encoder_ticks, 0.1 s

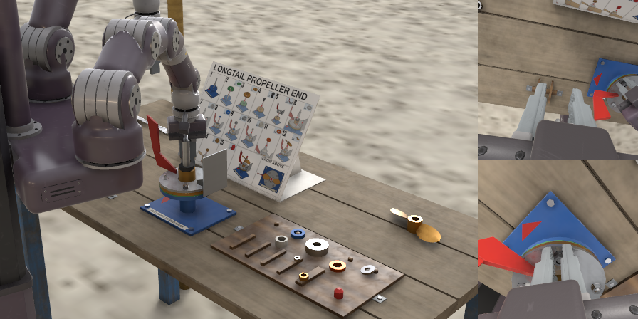R joints -49 68 22 45 0 45 -22, 406 206 108, 0 0 -100, 95 -32 0, 12. L joints 33 30 6 103 0 41 -18, 401 414 307, 0 0 -100, 26 -96 0, 30. Torso joints 855. Base. Camera -368 -1420 945, 45 79 -42, 87 -50 0
1493,2816,2296,2565,2047,2561,1794,12,2427,2393,2120,3216,2048,2509,1842,30,855,0,0,2048

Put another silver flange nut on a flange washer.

1497,2820,2293,2564,2047,2562,2097,0,2427,2393,2120,3215,2048,2509,1842,30,855,0,0,2048
